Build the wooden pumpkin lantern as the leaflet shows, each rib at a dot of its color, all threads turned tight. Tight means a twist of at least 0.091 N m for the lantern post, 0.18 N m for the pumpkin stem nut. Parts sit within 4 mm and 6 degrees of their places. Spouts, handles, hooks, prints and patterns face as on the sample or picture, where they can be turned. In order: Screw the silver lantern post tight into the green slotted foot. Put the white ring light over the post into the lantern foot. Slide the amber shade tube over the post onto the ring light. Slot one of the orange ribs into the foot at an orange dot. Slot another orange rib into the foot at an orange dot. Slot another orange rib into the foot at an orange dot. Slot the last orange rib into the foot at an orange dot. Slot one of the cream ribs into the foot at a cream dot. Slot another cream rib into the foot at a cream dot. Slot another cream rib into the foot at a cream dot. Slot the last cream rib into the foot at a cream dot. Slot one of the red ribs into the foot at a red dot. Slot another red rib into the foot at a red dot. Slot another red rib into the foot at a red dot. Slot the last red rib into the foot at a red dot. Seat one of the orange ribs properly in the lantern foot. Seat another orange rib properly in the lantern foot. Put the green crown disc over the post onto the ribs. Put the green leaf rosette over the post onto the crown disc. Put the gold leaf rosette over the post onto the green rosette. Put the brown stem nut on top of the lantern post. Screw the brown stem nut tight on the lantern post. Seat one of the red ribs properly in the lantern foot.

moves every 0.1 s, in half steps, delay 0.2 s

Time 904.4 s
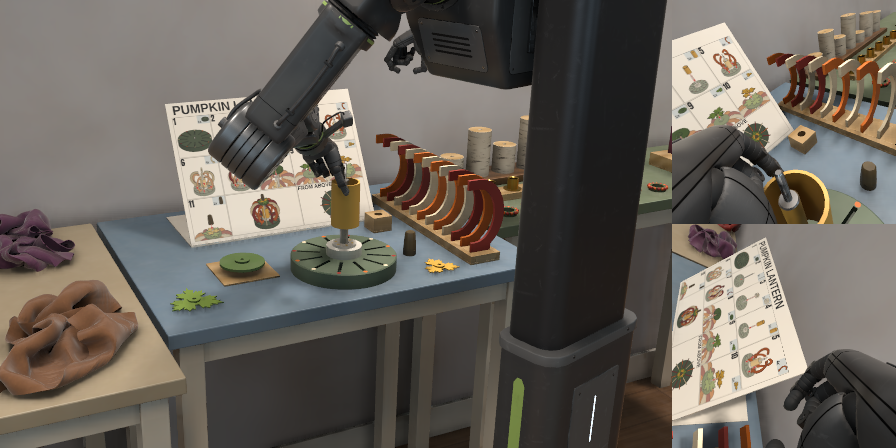C520 R540591727500600500403500525015t514520591i515559592m506537562r492534555l482533550e623525685 L505628643544590500500499400033t513493605i512431605m506463554r492464548l482465544e471583547

hold
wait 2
L501508498
L501516498499500502500
L501522498
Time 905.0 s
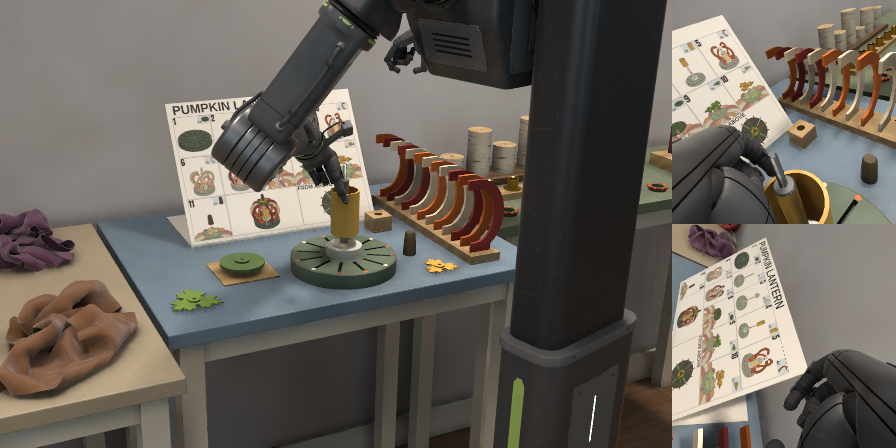C520 R540591727500600500403500525015t514520591i515559592m506537562r492534555l482533550e623525685 L505631643543590500500500400033t513493605i512431605m506463554r492464548l482465544e472583547

L499520498
L499514498500500500500
hold
hold
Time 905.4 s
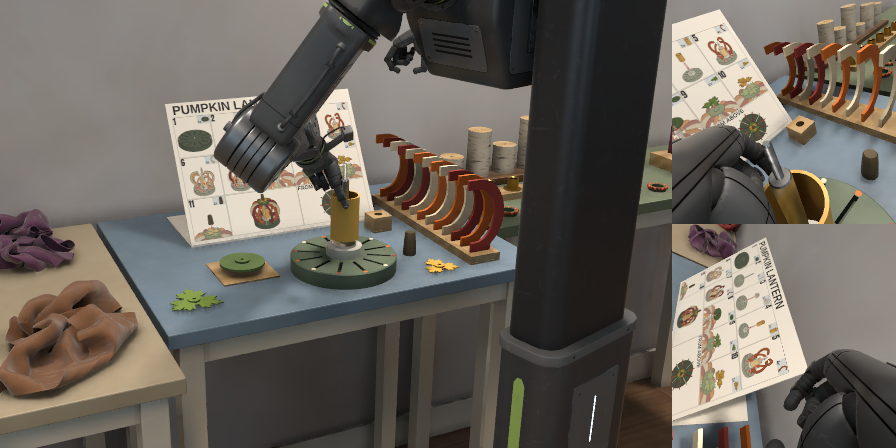C520 R540591727500600500403500525015t514520591i515559592m506537562r492534555l482533550e623525685 L505634643543590499500499400033t513493605i512431605m506463554r492464548l482465544e473584547

hold
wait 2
L501502498
L501506496
L501510496
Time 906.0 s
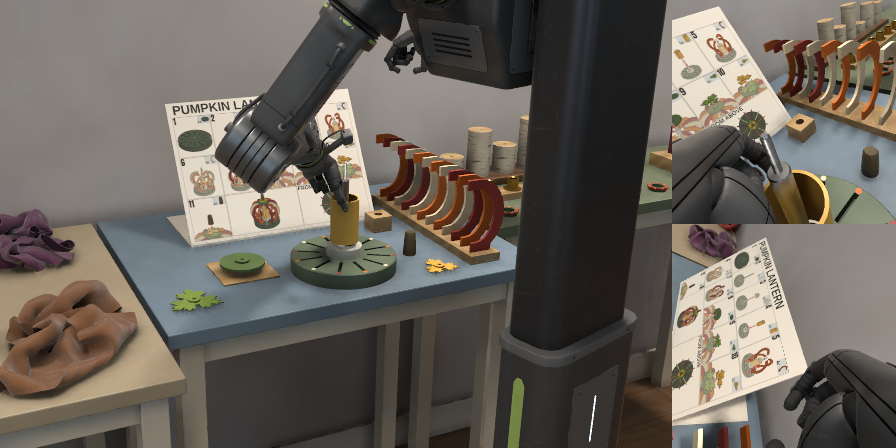C520 R540591727500600500403500525015t514520591i515559592m506537562r492534555l482533550e623525685 L505635643543590499500499400033t513493605i512431605m506463554r492464548l482465544e473584547

L501510496
L501510498
L499510498
hold
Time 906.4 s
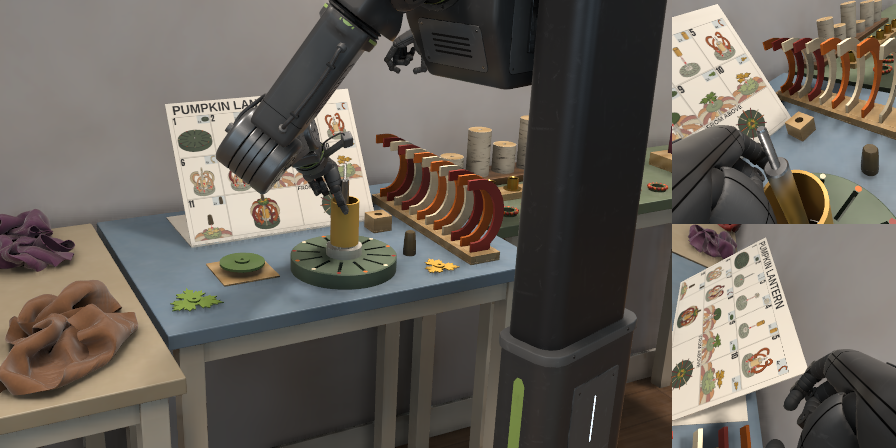C520 R540591727500600500403500525015t514520591i515559592m506537562r492534555l482533550e623525685 L505636643543590499500499400033t513493605i512431605m506463554r492464548l482465544e474584547

hold
hold
L501498498
hold
hold
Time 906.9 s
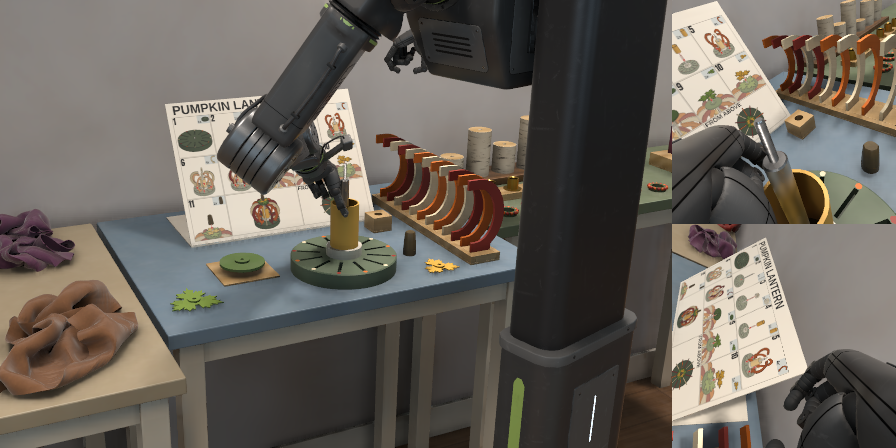C520 R540591727500600500403500525015t514520591i515559592m506537562r492534555l482533550e623525685 L505637643543590499500499400033t513493605i512431605m506463554r492464548l482465544e474585547

hold
Lt499493499
hold
Lt499495500i501506500
Lt500498500i500502500
Lt501500500i500499500
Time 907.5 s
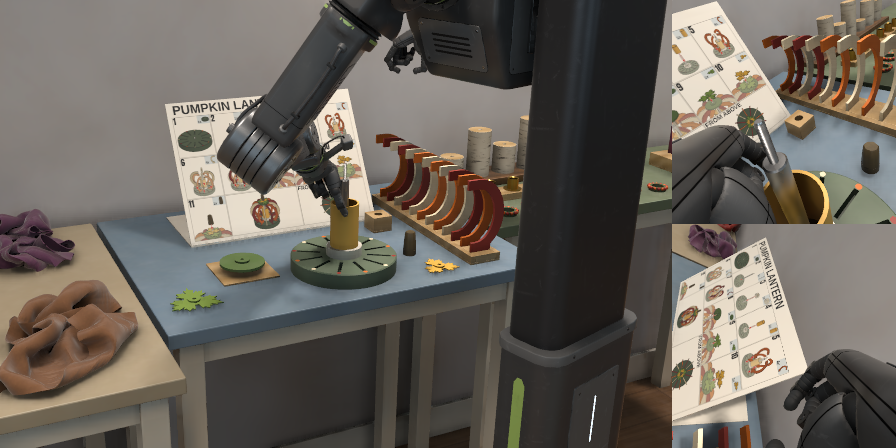C520 R540591727500600500403500525015t514520591i515559592m506537562r492534555l482533550e623525685 L505637643543590499500499400033t512493604i512431605m506463554r492464548l482465544e474585547

Lt501501500i500498500
Lt501502500i500498500
Lt500503500i500498500
Lt500506500i500493500m500500501r500500501l500500501
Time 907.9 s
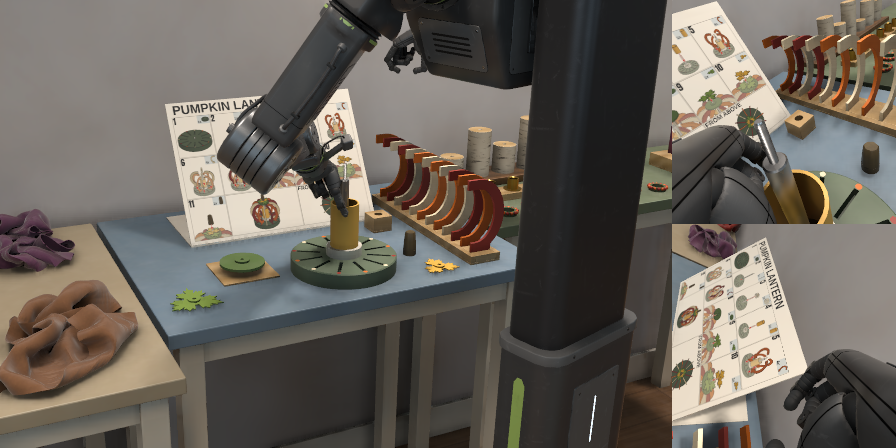C520 R540591727500600500403500525015t514520591i515559592m506537562r492534555l482533550e623525685 L505637643543590499500499400035t513494604i513429605m506463554r492464548l482465544e474585547

Li500493500m500501504r500500503l500502502
Lm500500505l500501502
Lm500500505r500500503l501502503
Lm500500504
Ll501501503
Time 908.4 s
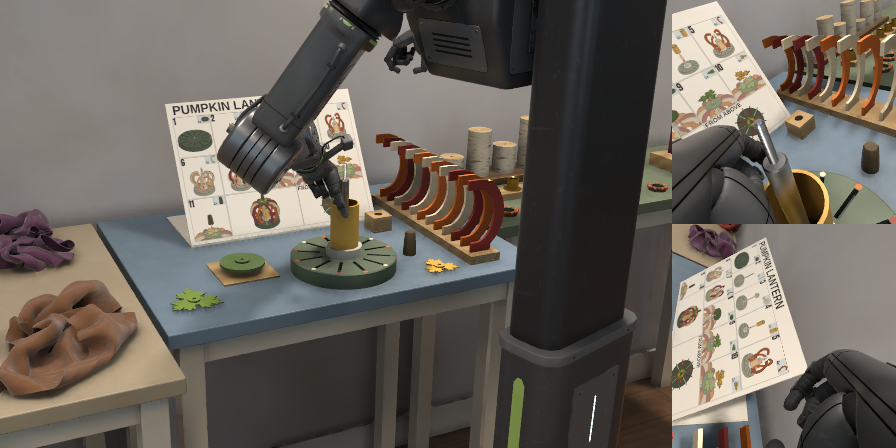C520 R540591727500600500403500525015t514520591i515559592m506537562r492534555l482533550e623525685 L505637643543590499500499400045t513500604i513422605m506463558r492465551l482466545e474585547

Lr500500502
hold
Lm500500501l500500501
Lr500501501l500500501
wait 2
Rt500498503i499503504m499500503 Lr500501501
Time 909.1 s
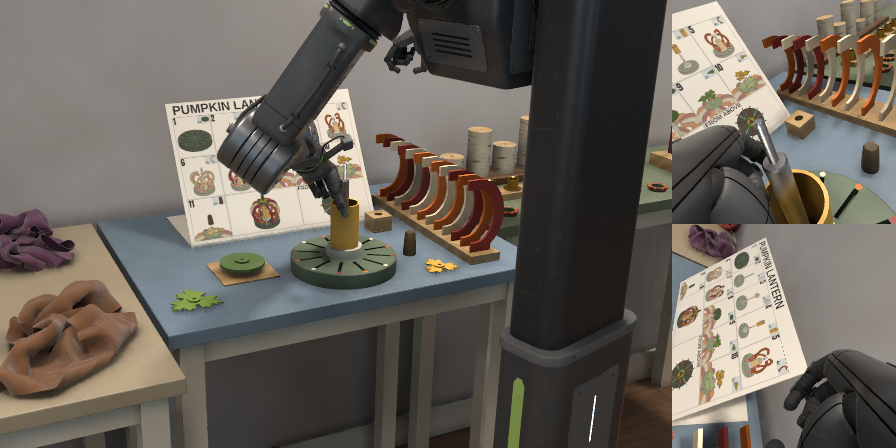C520 R540591727500600500403500525015t514520591i515559592m506537562r492534555l482533550e623525685 L505637643543590499500499400045t513500604i513421605m506463562r492465554l482468550e474585547

Rt501490511i500513512m499503519
Rt500479514i503523513m499523537
Rt501475509i504524507m500544538
Rt499480503i505514502m500548524
Rt499489499i504507499m502532506
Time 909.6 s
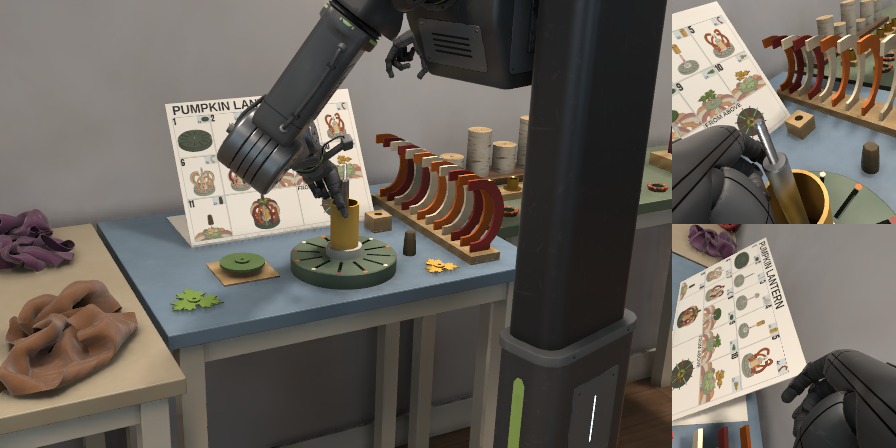C520 R540591727500600500403500525044t514506604i515578605m504546591r492534555l482533550e623525685 L505637643543590499500499400045t513500604i513421605m506463562r492466555l482468550e474585547

Rt498495499m501516500
Ri501502499
R501500496500502500500t499503501i500495501m500497500 L497496497
R503506488500508500500t500509501i500489501m500489500 L487482496
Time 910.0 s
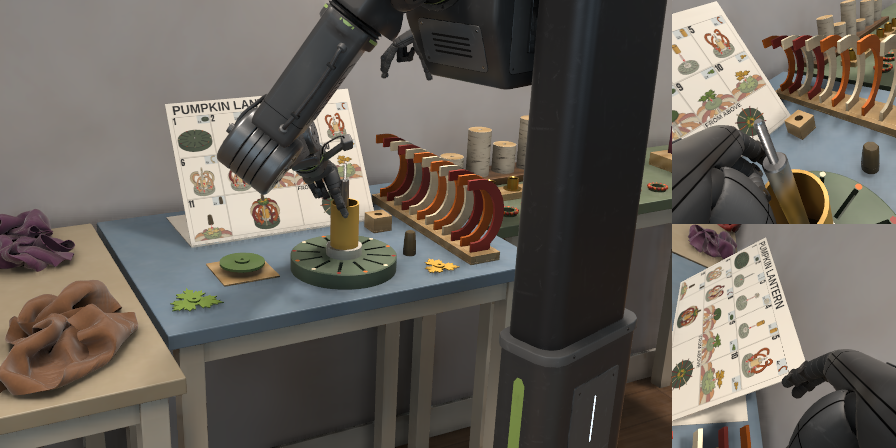C520 R540591727500600500403500525081t513490604i520588604m505588605r492534555l482533550e623525685 L505637643543590499500499400045t513500604i513421605m506463562r492466555l482468550e474585547

R509516478500518500500t500512501i500485501m500489500 L470466497
R516530467500530500500t500512500i500488500m500488500 L451450498
R521540456500540500500t500510500i500489500m500488500 L434440498
R525548451500546500500t500511500i500489500m500488500 L416430494499500502500
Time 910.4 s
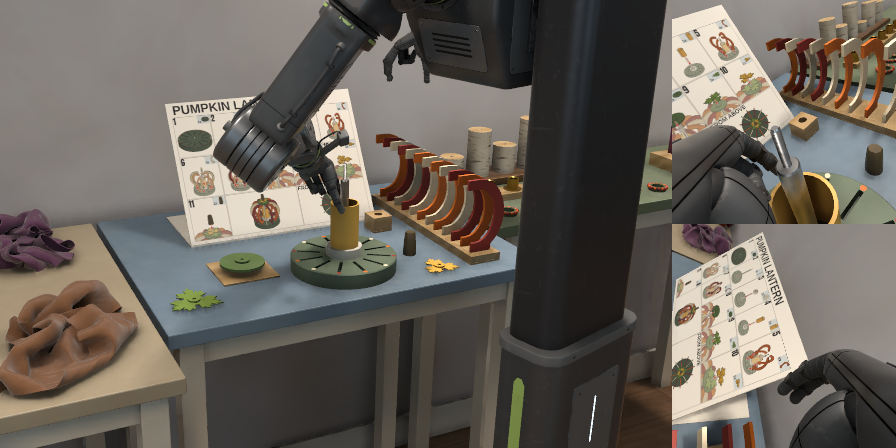C520 R541593726500600500405500531065t513500605i520576606m505579605r492534555l482533550e624525685 L502634643543590499500499400045t513500604i513421605m506463562r492466555l482468550e473584547

R524550447500548500500t500513500i500488500m500488500 L399428488498498506500
R524550445499548502500t500511500i500488500m500488500 L388430478499498510500
R524550447499550502500t500510500i500488500m500487500 L382436470500498515500
R524550447501550502500t500510500i500494500m500494500 L379442465501496519500
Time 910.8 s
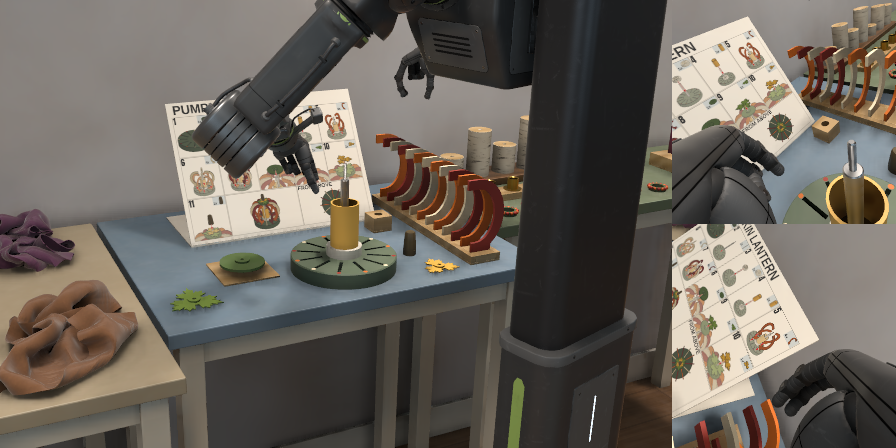C520 R545600719501600500415501552037t513513605i520562606m505564606r492534555l482533550e628526683 L489624643541591499501499400045t513500604i513421605m506463562r492466555l482468550e466578546

R525550449502552501500t500509500i500496500m500494500 L378444462500496521500
R526550447502552501500t501510497i499493498m500494498l501500499 L376444460500496521500
R525550449501550502500t500501500i500498500m500497500l501500500 L376444460498496520500
R524548453501548502500t500506498i500497499m500497499e489526501 L376444462498496520500
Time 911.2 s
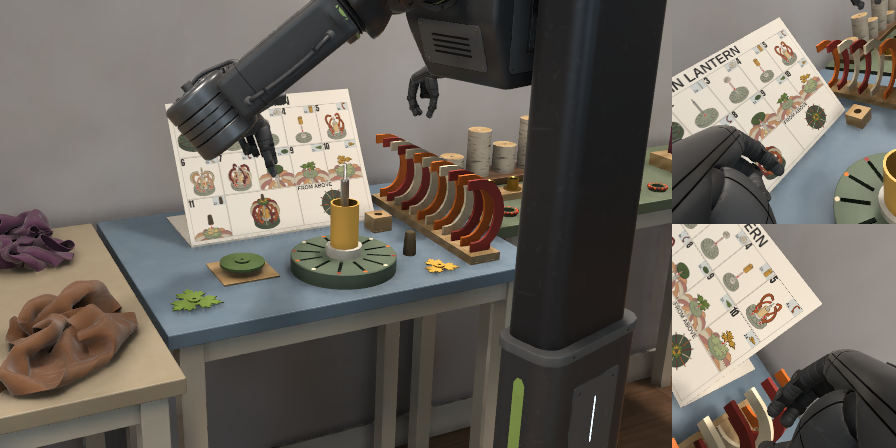C520 R549609711501600500432501573017t513525605i520553606m505554606r492534555l482533550e631531681 L470615637532595500503499400045t513500604i513421605m506463562r492466555l482468550e459570540

R521544456501542502500t501515495i499494498m500494497r500500498l500500498 L378446462498496522500
R516546467500532500500t500501500i500501500m500499500r500500501l500499500 L378444462500496523500
R511546478500520500500t500495502i500504501m500503501r500500501 L378446461500496523500
R506536487r500500501l500500501 L378444461500496521500
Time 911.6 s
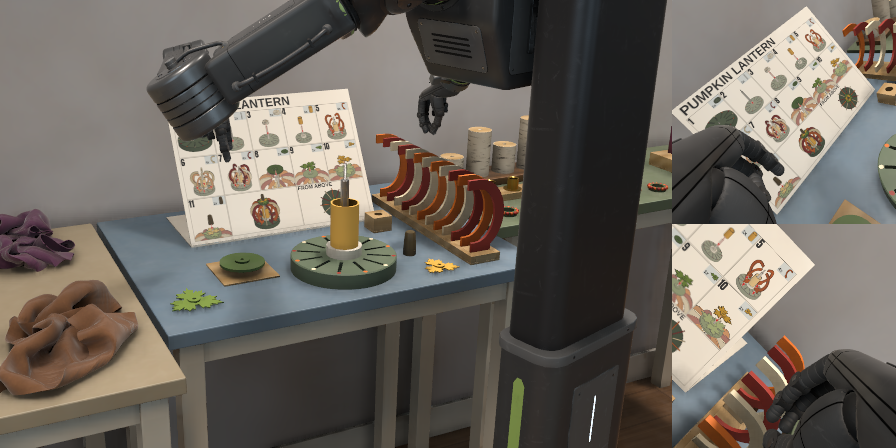C520 R552616704500600500452500588000t513535602i519547604m505548603r492534554l482533549e631535681 L450607632522598500505499400045t513500604i513421605m506463562r492466555l482468550e453563535

L378446461500496521500
R503508497500502500500 L380446461500496521500
L388450463498496520500
L406456471499496516500
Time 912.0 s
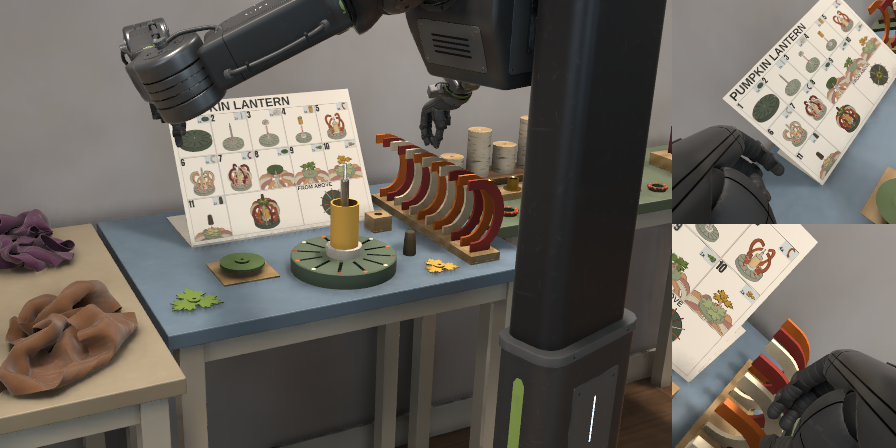C520 R553622702500600500458500591012t513527605i519552605m505552605r492534556l482533550e628538681 L431599626510599500507500400045t513500604i513421605m506463562r492466555l482468550e450556532

R501498498 L428466477500498515500
L454478485
hold
hold
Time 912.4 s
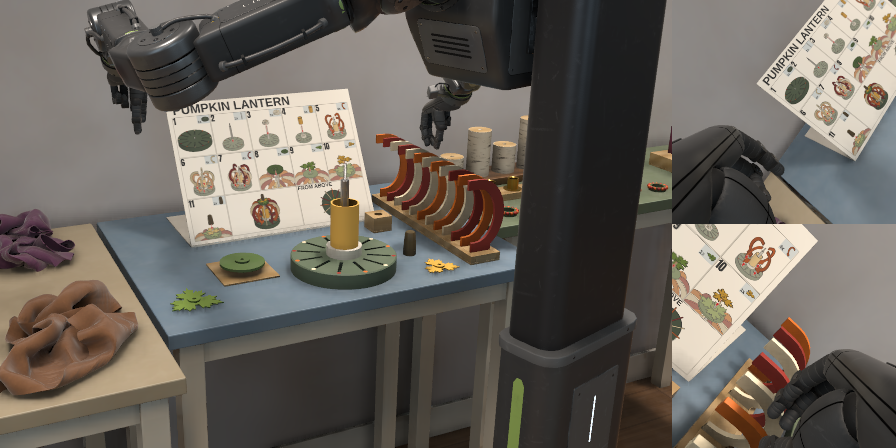C520 R553622702500600500458500591013t513527605i519552605m505552605r492534555l482533550e628538681 L417593622503600500509500400045t513500604i513421605m506463562r492466555l482468550e448552532

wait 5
R502500501
hold
hold
hold
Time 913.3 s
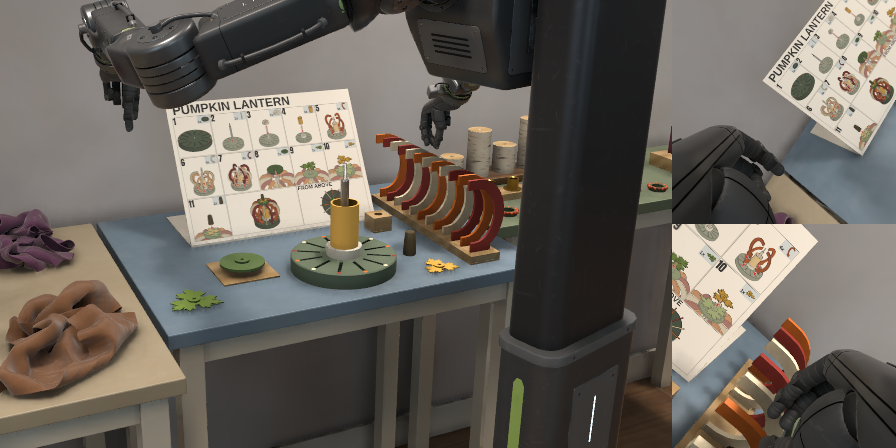C520 R553622702500600500458500591013t513527605i519552605m505552605r492534555l482533550e628538681 L414591621500600500509500400045t513500604i513421605m506463562r492466555l482468550e448551532

R503512497502500501500
R504524495
R504534495502502501500
R503534497502502501500
R501530498
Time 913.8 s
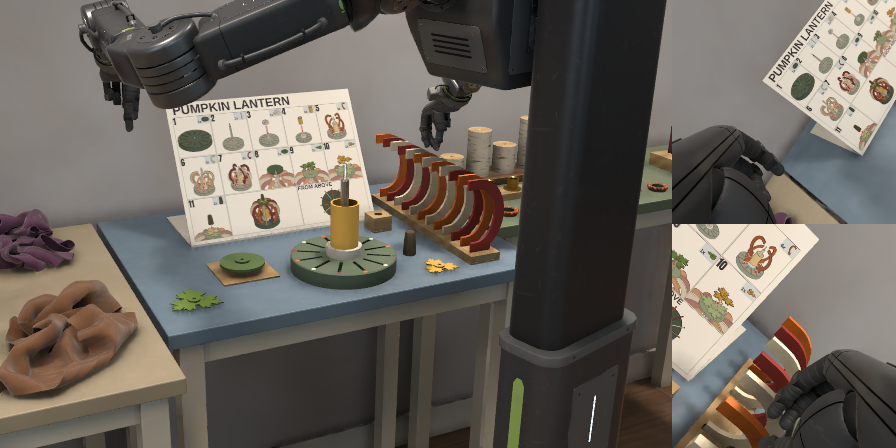C520 R553623702500600501458500591013t513527605i519552605m505552605r492534555l482533550e628539681 L414591621500600500509500400045t513500604i513421605m506463562r492466555l482468550e448551532

R501524498
hold
hold
hold
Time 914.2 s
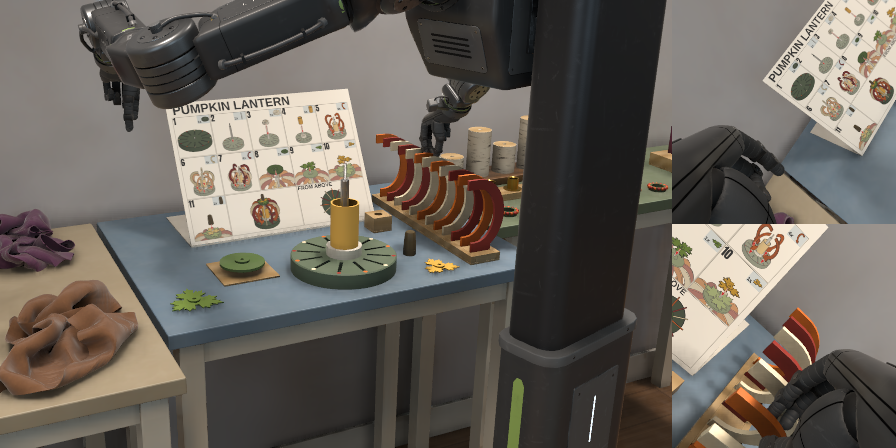C520 R553628701500600501459499591013t513527605i519552605m505552605r492534555l482533550e626542681 L414591621500600500509500400045t513500604i513421605m506463562r492466555l482468550e448551532

Rt500503500i500498500m500497500
Rt500506500i500495500m500495500
hold
Rt500505500i500495500m500495500
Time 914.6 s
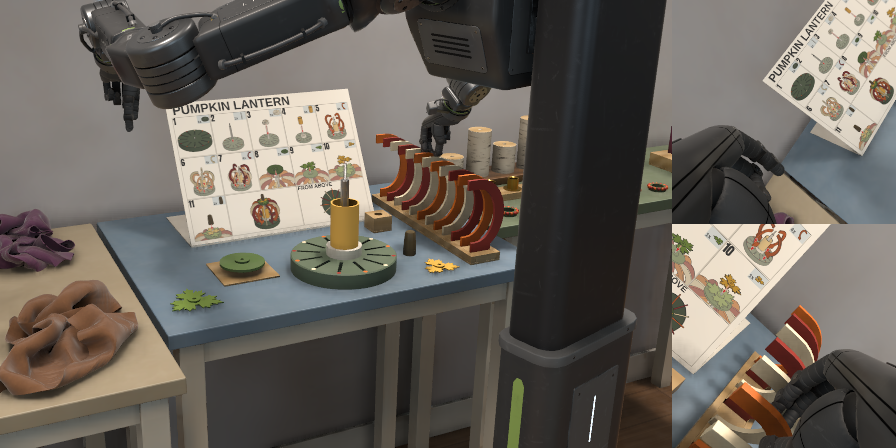C520 R553629701500600501459499591012t513527605i520552605m505552605r492534555l482533550e626543681 L414591621500600500509500400045t513500604i513421605m506463562r492466555l482468550e448551532

Ri500495500m500495500
Ri500499499m500499499
Rt500508497i500498498m500498498r500500499
Rt501513495i499497498m500497497r500500497l500500498
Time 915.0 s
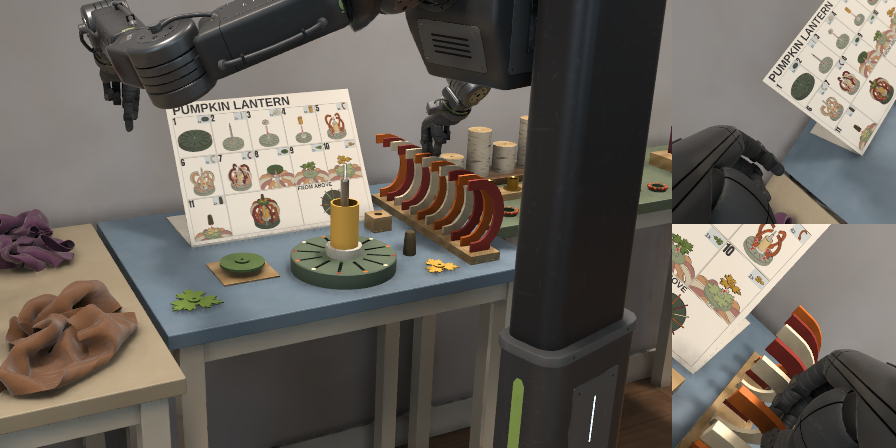C520 R553629701500600501459499591004t513531605i520547606m505547606r492534555l482533550e626542681 L414591621500600500509500400045t513500604i513421605m506463562r492466555l482468550e448551532

R501498498t501514494i499495498m499495497l501500498
R501486498t501512495i499494498m499494497
R500472500t501511496r500500498l501500498
R502462501r500500498
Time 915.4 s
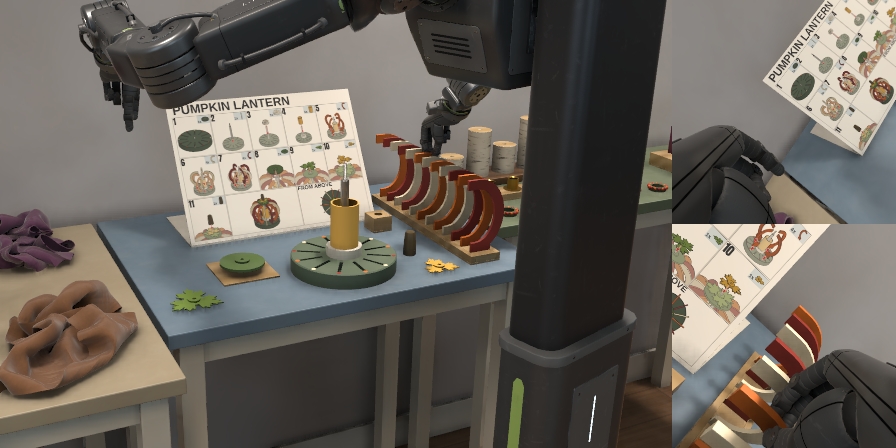C520 R553629701500600501459499591002t513533604i520548605m506548605r492534553l482533548e626543681 L414591621500600500509500400045t513500604i513421605m506463562r492466555l482468550e448551532

R502462501r500500498l500500498
R502472501
Rr500500498l500500498
hold
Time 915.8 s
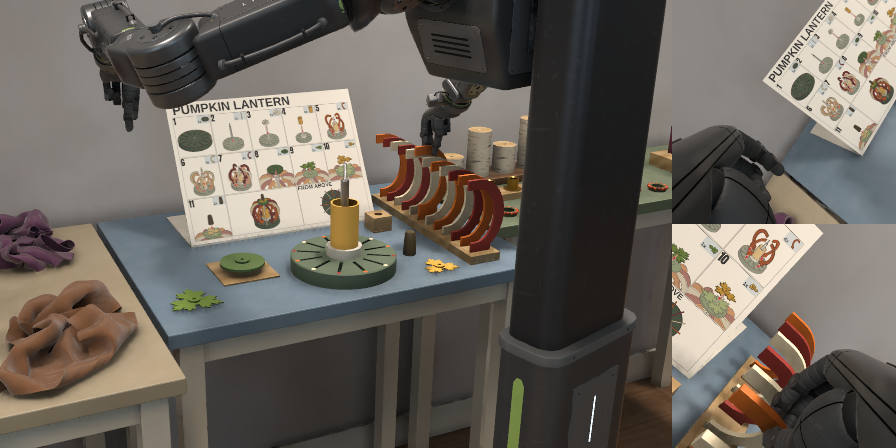C520 R553625702500600502459498591002t513533604i520547605m505547605r492534551l483533546e628540681 L414591621500600500509500400045t513500604i513421605m506463562r492466555l482468550e448551532

hold
Rr500501498l500501499
hold
R501494498
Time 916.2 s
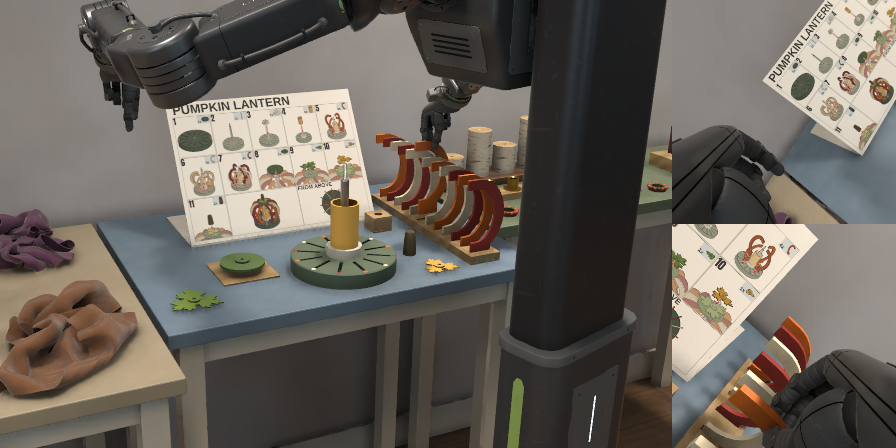C520 R553623702500600501459499591002t513533604i520547605m505547605r492533549l482533545e628540681 L414591621500600500509500400045t513500604i513421605m506463562r492466555l482468550e448551532

R499472496500498500500
R492444491500492500500
R476412481499480502500i498494498r499501499l500501499e514460502
R461388470499468502500
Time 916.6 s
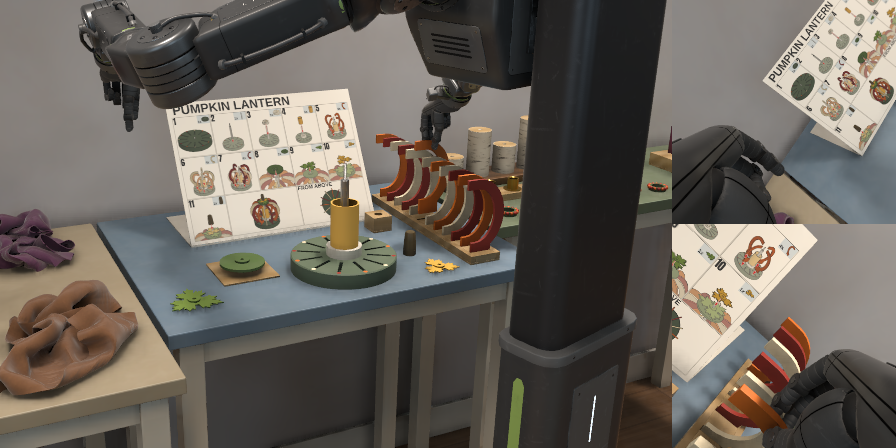C520 R553622702500600501459499591002t513533604i520547605m505547605r492534548l482534544e628539681 L414591621500600500509500400045t513500604i513421605m506463562r492466555l482468550e448551532

R447374460499458502500
R441370454498452501500
R437378451498448501500
R437390451498448501500
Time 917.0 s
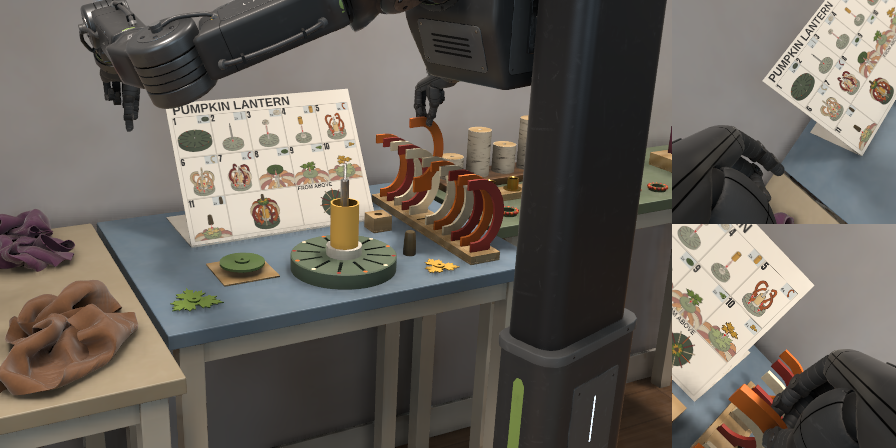C520 R548607698499600501447498585002t513533604i519547605m505547605r491535547l482535543e631533681 L414591621500600500509500400045t513500604i513421605m506463562r492466555l482468550e448551532

R435406450498446501500
R435424450498446501500e464470517
R435442450498446501500e457470519
R433456449498448501500e453480520
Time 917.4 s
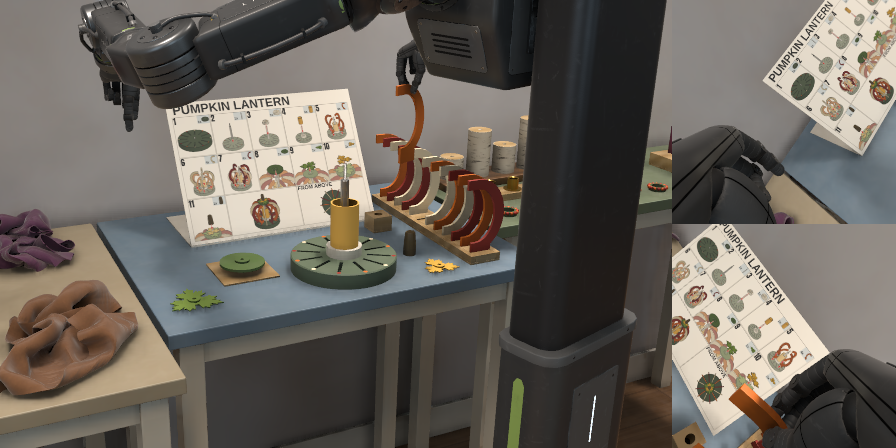C520 R538589691499600500426499567002t513533604i519547605m505547605r491535547l482535543e630527682 L414591621500600500509500400045t513500604i513421605m506463562r492466555l482468550e448551532

R435472450498448501500e444484519
R435486450498448501500
R435502450498448501500
R435516452498448501500
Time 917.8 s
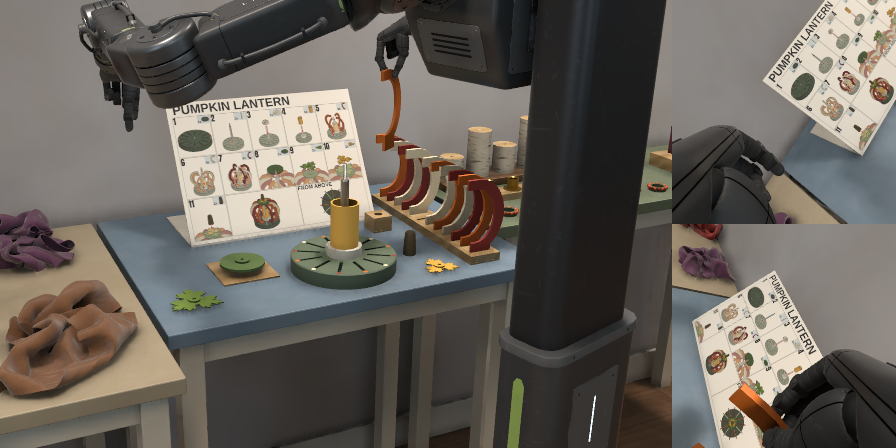C520 R527582683499600498410500543002t513533604i519547605m505547605r491535547l482535543e623524685 L414591621500600500509500400045t513500604i513421605m506463562r492466555l482468550e448551532

R435532450498448501500
R435546450498448501500
R435564450498448501500
R435582450498448501500
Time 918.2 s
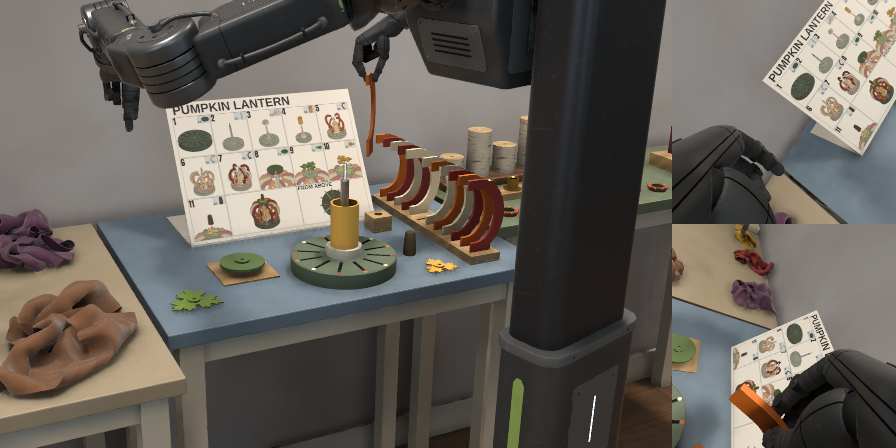C520 R517583675500600497401500516002t513533604i519547605m505547605r491535547l482535543e613524688 L414591621500600500509500400045t513500604i513421605m506463562r492466555l482468550e448551532

R435600452498448501500e401546498
R437616453498448501500e396556491
R439622453498450501500
R446622457499456502500
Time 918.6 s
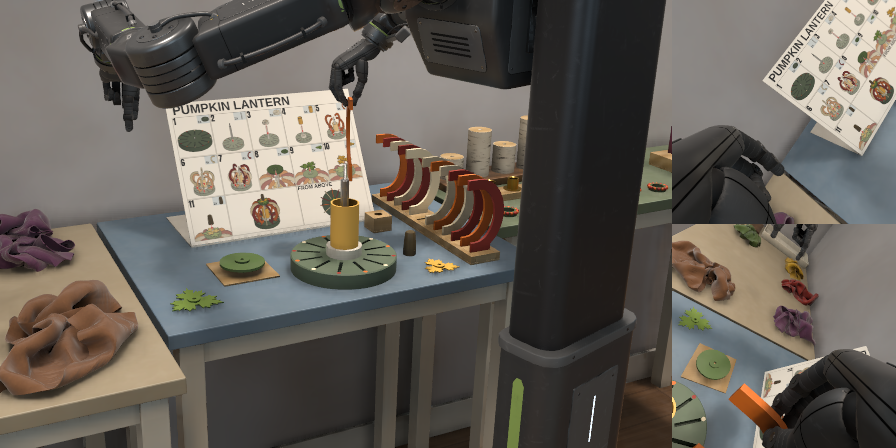C520 R506595668501600495401500487002t513533604i519547605m505547605r491535547l482535543e599529689 L413591621500600500509500400045t513500604i513421605m506463562r492466555l482468550e448551532

R463606469499468502500
R480586482
R494556492
R501530496
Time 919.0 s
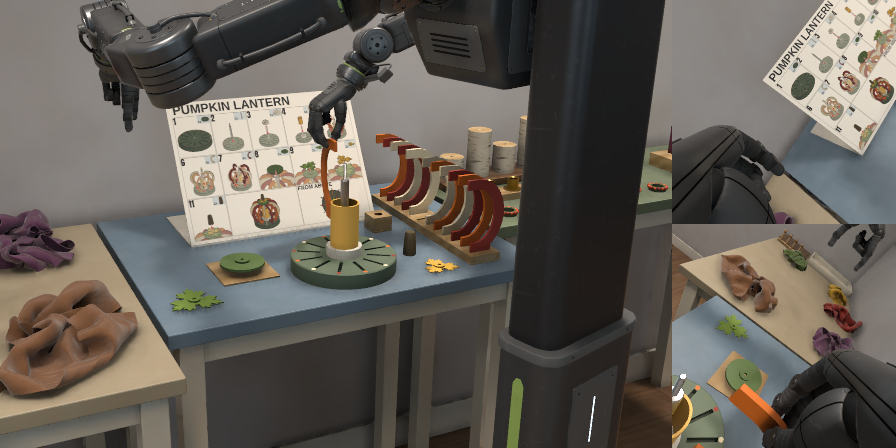C520 R497614661503600494407500463002t513533604i519547605m505547605r491535547l482535543e584539686 L413591621500600500509500400045t513500604i513421605m506463562r492466555l482468550e448551531

hold
hold
hold
hold
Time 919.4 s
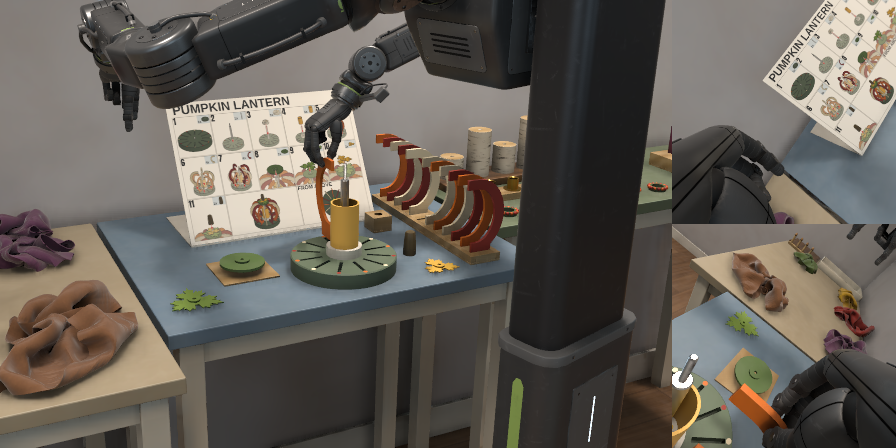C520 R496621660502600494408500460002t513533604i519547605m505547605r491535547l482535543e582544684 L413591621500600500509500400045t513500604i513421605m506463562r492466555l482468550e448551531

hold
R506500502
R507502504498498499500
R508506507496498499500
R508506507
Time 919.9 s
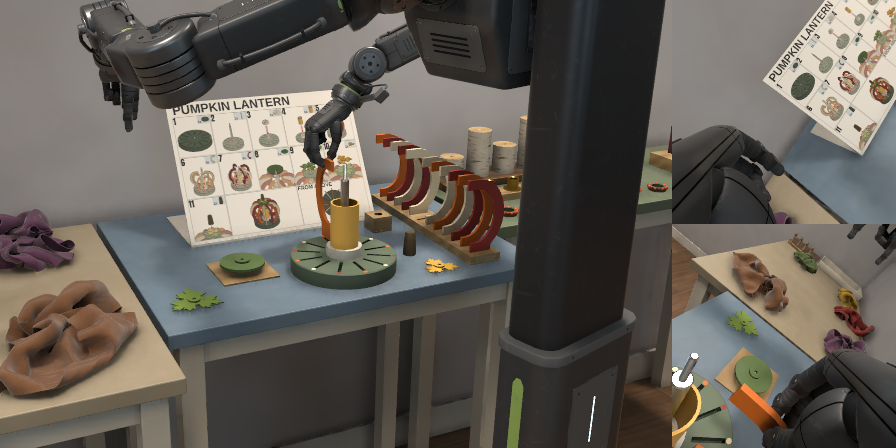C520 R496621660502600494408500460002t513533604i519547605m505547605r491535547l482535543e582544684 L413591621500600500509500400045t513500604i513421605m506463562r492466555l482468550e448551531

R507508504496498499500
R503506503
R502508501
R499508502
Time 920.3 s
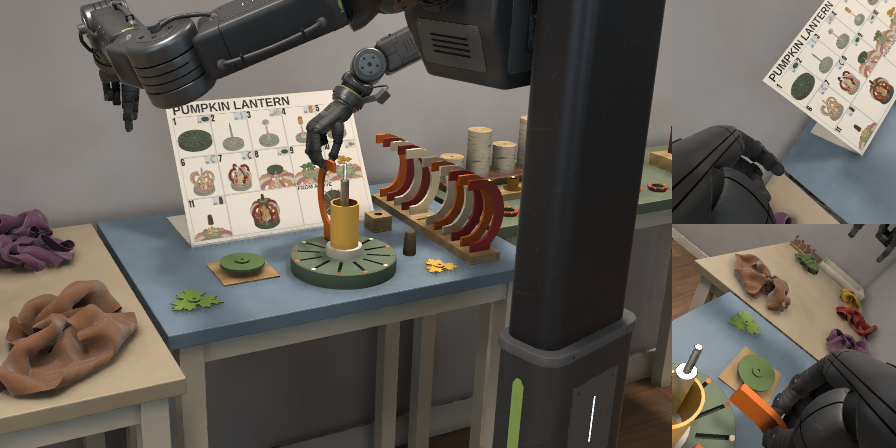C520 R497622661503600493409500459002t513533604i519547605m505547605r491535547l482535543e583546683 L413591621500600500509500400045t513500604i513421605m506463562r492466555l482468550e448551531

R501508504
R501508504
R504508501
R506508495
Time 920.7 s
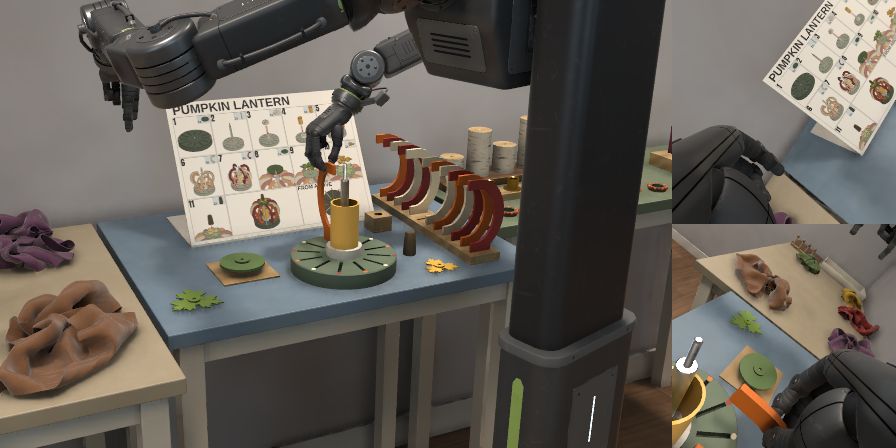C520 R497624662503600492409500459002t513533604i519547605m505547605r491535547l482535543e582547683 L413591621500600500509500400045t513500604i513421605m506463562r492466555l482468550e448551531

R509508492
R509508490
R511510491e494498500
R511510491t500511496m500495498r500501500e498500499
